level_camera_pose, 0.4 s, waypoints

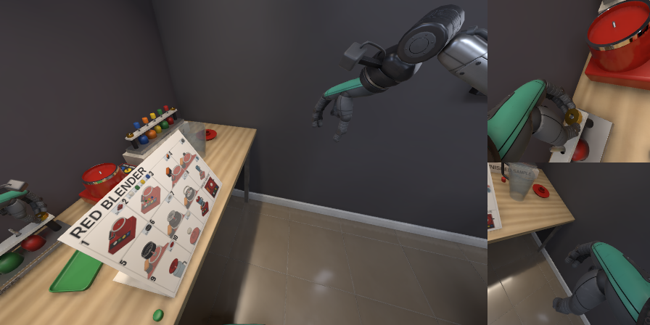R 218 201 386, -1 100 -1, -26 1 97, 63, tips 15 7 125, 24 85 125, 6 85 125, -10 40 66, -22 39 59. L -653 455 294, 1 100 1, 52 0 -85, 23, tips 16 -28 124, 23 -66 125, 6 -65 125, -10 -42 56, -22 -41 51. Base. Head 0 36. Camera 567, 0 63 78, 100 0 0
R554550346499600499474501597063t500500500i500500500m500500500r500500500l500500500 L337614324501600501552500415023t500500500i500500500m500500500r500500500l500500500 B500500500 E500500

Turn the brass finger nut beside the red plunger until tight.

L337614324501600501509501400008t499484495i499508498m500506498r500501500 E499499
